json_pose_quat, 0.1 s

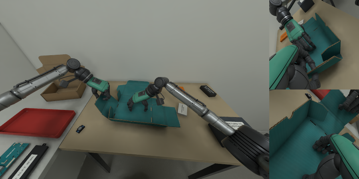R 513 40 19, 2 3 -100, -5 100 3, 70, tips 16 5 125, 21 90 126, 4 90 125, -12 90 122, -28 92 108. L 501 227 93, 0 -2 -100, 0 100 -2, 0, tips 17 -33 109, 20 -47 106, 7 -45 63, -10 -44 56, -22 -41 51. Base. Head 7 29. Camera 171 11 452, 77 11 -63, 12 -99 -2
{"right": {"position": [0.513, 0.040, 0.019], "rotation": [0.009, -0.027, 0.999, 0.015], "gripper": 0.070, "thumb": [0.016, 0.005, 0.125], "index": [0.021, 0.090, 0.126], "middle": [0.004, 0.090, 0.125], "ring": [-0.012, 0.090, 0.122], "little": [-0.028, 0.092, 0.108]}, "left": {"position": [0.501, 0.227, 0.093], "rotation": [0.001, -0.001, 1.000, -0.010], "gripper": 0.000, "thumb": [0.017, -0.033, 0.109], "index": [0.020, -0.047, 0.106], "middle": [0.007, -0.045, 0.063], "ring": [-0.010, -0.044, 0.056], "little": [-0.022, -0.041, 0.051]}, "base": [0.000, 0.000, 0.000], "head": [0.122, 0.497]}

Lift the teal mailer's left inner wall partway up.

{"right": {"position": [0.513, 0.037, 0.006], "rotation": [0.004, -0.027, 1.000, 0.006], "gripper": 0.077, "thumb": [0.015, 0.000, 0.125], "index": [0.022, 0.090, 0.126], "middle": [0.004, 0.094, 0.126], "little": [-0.027, 0.091, 0.108]}, "left": {"position": [0.503, 0.230, 0.095], "rotation": [0.001, -0.001, 1.000, -0.008], "thumb": [0.019, -0.049, 0.095], "index": [0.024, -0.029, 0.090], "little": [-0.021, -0.041, 0.051]}}
